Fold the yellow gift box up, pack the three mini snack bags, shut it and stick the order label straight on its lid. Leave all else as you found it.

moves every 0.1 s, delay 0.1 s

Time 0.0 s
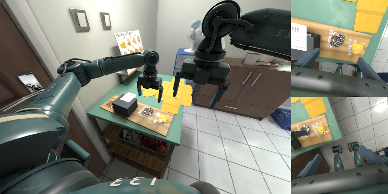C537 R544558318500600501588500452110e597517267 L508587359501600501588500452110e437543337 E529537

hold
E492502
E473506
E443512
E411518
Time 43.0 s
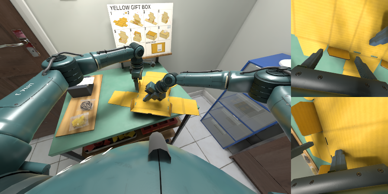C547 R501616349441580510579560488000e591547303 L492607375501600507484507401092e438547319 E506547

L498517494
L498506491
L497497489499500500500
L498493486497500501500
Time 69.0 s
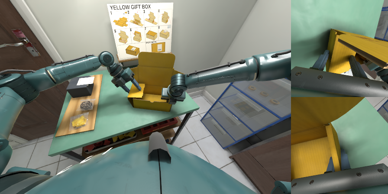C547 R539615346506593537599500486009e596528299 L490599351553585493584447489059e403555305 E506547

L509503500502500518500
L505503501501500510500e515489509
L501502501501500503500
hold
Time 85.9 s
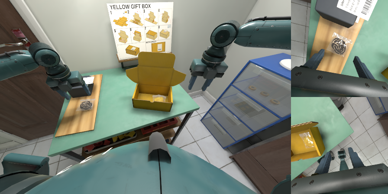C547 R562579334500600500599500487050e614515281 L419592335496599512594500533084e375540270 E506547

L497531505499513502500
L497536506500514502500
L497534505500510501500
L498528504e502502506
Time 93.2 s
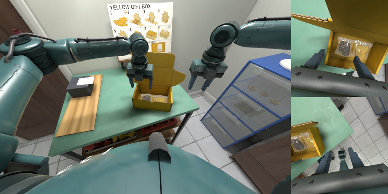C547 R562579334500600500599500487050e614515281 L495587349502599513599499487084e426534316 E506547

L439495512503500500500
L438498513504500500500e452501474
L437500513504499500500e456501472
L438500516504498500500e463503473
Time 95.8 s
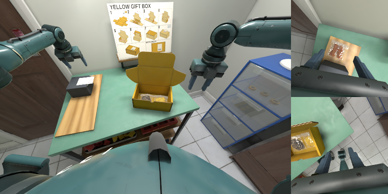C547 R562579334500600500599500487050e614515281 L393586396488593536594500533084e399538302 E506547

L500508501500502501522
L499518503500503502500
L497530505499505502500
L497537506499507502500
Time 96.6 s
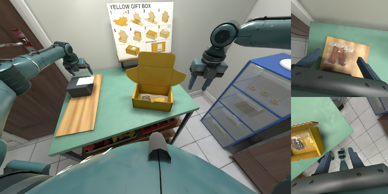C547 R562579334500600500599500487050e614515281 L391605399488593535598504521106e404547306 E506547

L500518500
L499512499
L500506500
hold
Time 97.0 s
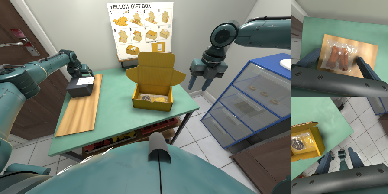C547 R562579334500600500599500487050e614515281 L391613400488593535598505521106e405551306 E506547

hold
L500502500500500500460
L500502500500500501460
L500502500500500501460
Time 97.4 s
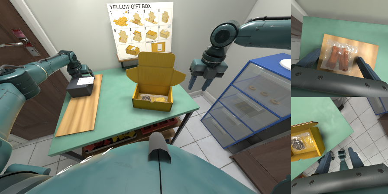C547 R562579334500600500599500487050e614515281 L391613400489593536598504520101e405552306 E506547

L498502499499500501460
L497502499499500501460
L498501499499500501490
L498501499500499501490
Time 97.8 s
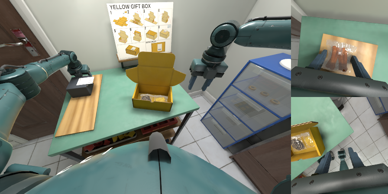C547 R562579334500600500599500487050e614515281 L391613400488593536598505520067e405552306 E506547

L500501500500500501490
L499501500500500501490
L498501500500500500490
L499501500500500500490
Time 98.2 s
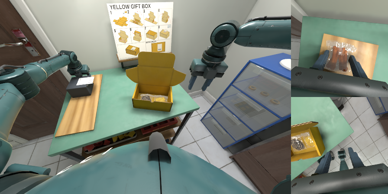C547 R562579334500600500599500487050e614515281 L391613400488593536598505520055e405552306 E506547

L500501500499500500494
hold
hold
L500500500
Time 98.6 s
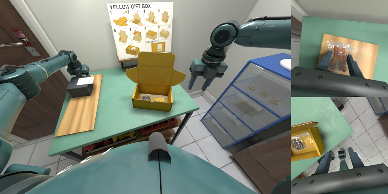C547 R562579334500600500599500487050e614515281 L391614400488593535598505520045e406552306 E506547

L500494500
L500486500e497489500
L501475500
L501465498
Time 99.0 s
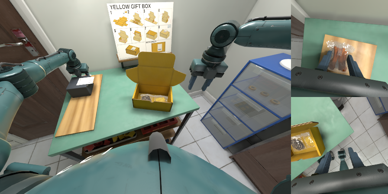C547 R562579334500600500599500487050e614515281 L391610399488593535598505520045e405550306 E506547

L501458496
L502454494
L502459494
L502469496
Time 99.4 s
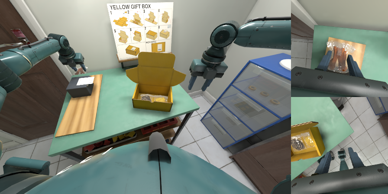C547 R562579334500600500599500487050e614515281 L392592397488593535598505520045e400542304 E506547

L501484498
hold
hold
hold
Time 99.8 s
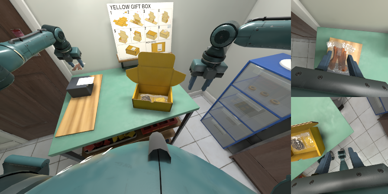C547 R562579334500600500599500487050e614515281 L392586396488593535598505520045e399539302 E506547

hold
L511500493500501500500
L524499485501503500500
L537498475501506499500e478495480
L547499468500508498500
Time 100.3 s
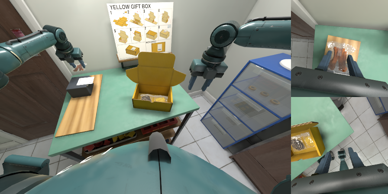C547 R562579334500600500599500487050e614515281 L397586394489593536598505518045e396539299 E506547

L552500464499508498500
L553499464499508499500
L553498465500508499500
L554498465500509498500e495498494
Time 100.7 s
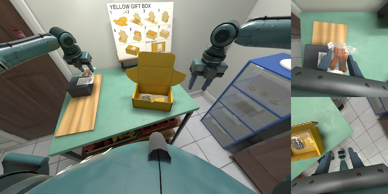C547 R562579334500600500599500487050e614515281 L418585379494593537600504507045e388537292 E506547

L554499464500509498500e499495498
L554499464499508498500
L555499465499508498500
L555499467499508498500
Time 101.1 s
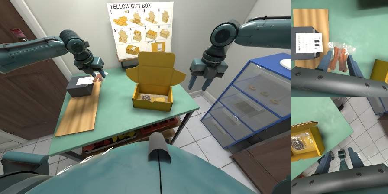C547 R562579334500600500599500487050e614515281 L441584364500592538600502495045e387536291 E506547

L557501472500505499500
L560501477
L562502480e535495531
L561503481e541494531
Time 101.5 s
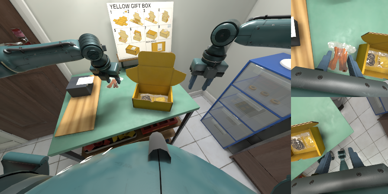C547 R562579334500600500599500487050e614515281 L465584352504592538599501487045e395535299 E506547

L561503482e545493529
L561504483
L559505485
L555509488500501499500
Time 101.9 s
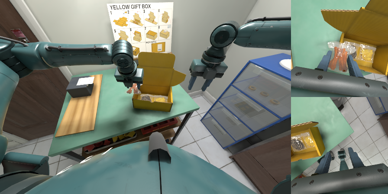C547 R562580334500600500599500487050e614515281 L491586344504593538599501488045e415533312 E506547

L545517495
L535524503e534510508
L521532510
L511535514
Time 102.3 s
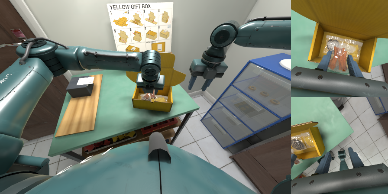C547 R562579334500600500599500487050e614515281 L511593342505593537599500487045e434536318 E506547

L504533513
L501528511
L501520508
L500514505
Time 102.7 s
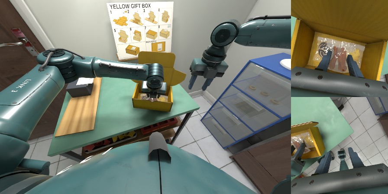C547 R562579334500600500599500487050e614515281 L514606347505593537599500487045e438544319 E506547

L500507502
hold
hold
hold
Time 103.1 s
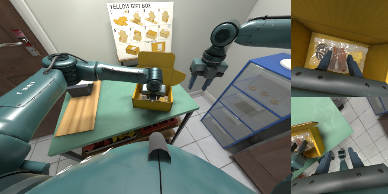C547 R562579334500600500599500487050e614515281 L515610349505593537599500487045e439546319 E506547

L500499500500500500539
L500498500
L500497499
L499494498
L499487496
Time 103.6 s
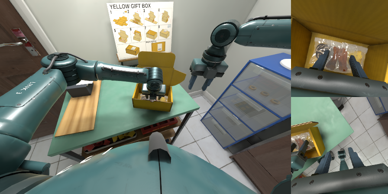C547 R562579334500600500599500487050e614515281 L515609348505593537599500487064e439546319 E506547

L498480493e497487500
L496470487e495479499
L493461485
R499499501500497500500 L483458487499502501500
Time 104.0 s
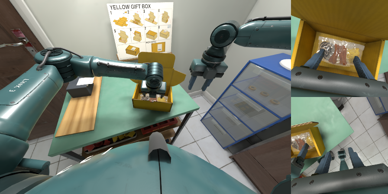C547 R562580334500600500599500487050e614515281 L513602345505592538599500487084e437541318 E506547

R498497504501492501500 L472458493499506501500
R494491509503482501500 L463461501499515502500
R492487513505473502500 L457465508498524503500
R490486515506468502500 L454468513497531504500
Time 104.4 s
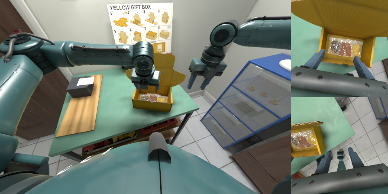C547 R561578336499600502600501500050e614516281 L503584342508593536597501476084e424533315 E506547

R490485516506466502500 L456470515497534504500
R490484517506466502500 L466474517497535504500
R490485517506466502500e494500505 L477479519498535505500
R490485517506465502500e493500506 L487484521498535505500e502496499
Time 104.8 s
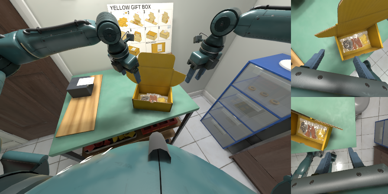C547 R557572342493599508588502548050e612517284 L485571348518595527575504434084e407531307 E506547

R490484517506465502500e493502507 L493486523498535505500e510495505
R490486517506466502500e492504509 L496488523498535504500
R491489517505467502500e490504510 L498491523497534504500
R494498519501470502500e486508514 L500498523496531503500
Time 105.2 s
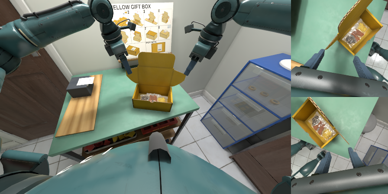C547 R552565350485598511553499585050e609517287 L481564357522597513532505405084e409529308 E506547

R497506520498474502500e482510518 L503505522496527502500
R499509517497481501500 L503510518496521501500
R500507511497488501500 L503509513497514501500
R500504505 L501505506498507501500
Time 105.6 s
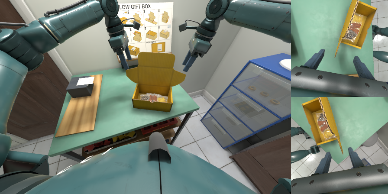C547 R550566357480598502518501598050e602521293 L482565366522598498492499400084e421530313 E506547

L500501502
hold
hold
hold
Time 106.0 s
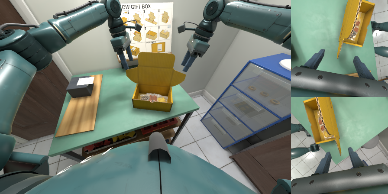C547 R550567359479598500513503599050e600522295 L482567368520598494486497401084e424530315 E506547

hold
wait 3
R499505499500500500486 L500505500500500500460
R497511499 L502511499500500500460
R496517498 L503518499500500500460
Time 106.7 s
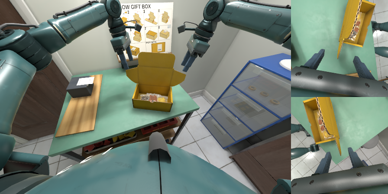C547 R550567359479598500514503599045e600522295 L482567368520598495486498401084e424531315 E506547

R495520498 L504521499
R495519498 L504519499
R497514498 L503513499
R499507499 L501507500500500500460
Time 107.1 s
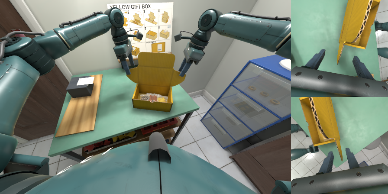C547 R548575358479598500514503599036e601526295 L483575367520598495486497401076e424535315 E506547

R500502500
hold
L501500499
hold
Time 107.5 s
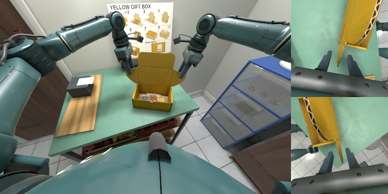C547 R548577358479598500514503599036e601526295 L484577367520598495486497401040e424536315 E506547

L500500500
hold
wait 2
R500500500500500500464 L500500500500499500464
hold
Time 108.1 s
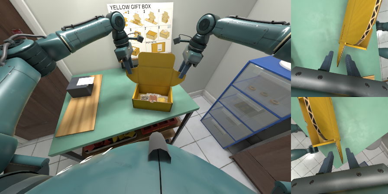C547 R548577358479598500514503599036e601526295 L484577367520598495486497401036e424536315 E506547

hold
L500500500500499500500
R499500499500502500500 L500500499500498500500
R499500498500505499500 L500500498501495500500
